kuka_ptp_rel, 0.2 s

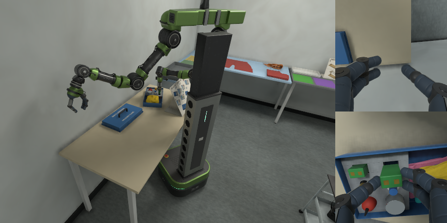R joints -39 17 71 -38 -76 -104, 520 51 106, 0 0 -100, -86 52 0, 30, tips 0 -23 145, 12 23 146, -12 24 146. L joints 93 39 79 -14 -81 -160, 24 871 364, 0 0 -100, -42 91 0, 33, tips 0 25 146, 12 -24 146, -12 -25 147. Torso joints 786. Base. Camera -1053 897 1014, 71 -43 -56, -49 -87 6

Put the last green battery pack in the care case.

R: PTP_REL {A1 -0.05, A2 0.11, A3 -0.90, A4 -0.23, A5 0.16, A6 1.08}
R: GRIP(15.1)
L: GRIP(32.4)
